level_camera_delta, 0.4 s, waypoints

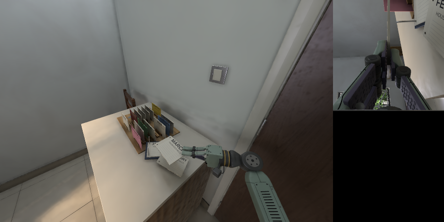R 90 420 347, -95 13 29, 12 99 -3, 3. Base. Camera 553, 0 50 86, 100 0 0

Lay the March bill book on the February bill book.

R505530487494501508497 B500500500
